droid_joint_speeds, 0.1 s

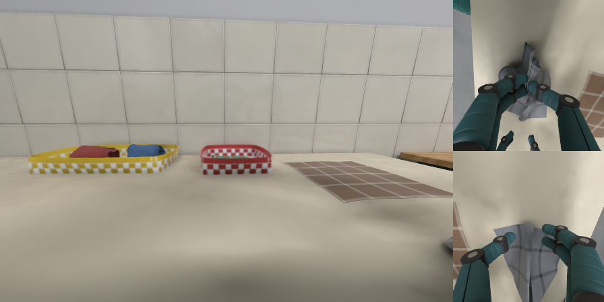R joints 79 139 -72 133 113 -61 -172, 283 -456 850, -1 4 -100, -100 -9 1, 42, tips 0 -30 145, 12 29 146, -12 29 146. L joints 152 -3 -89 75 -60 73 113, 263 -266 880, 0 0 -100, 99 17 1, 0, tips 0 7 144, 12 -8 146, -12 -8 145. Torso joints 359. Base. Head -3 12. Camera 185 -5 934, 98 -5 -21, -5 -100 0

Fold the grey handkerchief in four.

[0.50, -0.05, -0.31, -0.17, 0.03, -0.28, -0.04, 0.67, 0.000, 0.000, 0.000, 0.000, 0.000, 0.000, 0.000, 0.000, 0.000, 0.05, 0.12, 0.12, -0.13, 0.06, 0.25, -0.38, 1.00, 0.000, 0.000, 0.000, 0.000, 0.000, 0.000, 0.000, 0.000, 0.000, 0.000, 0.000, 0.000, 0.00, 0.00, 0.00]
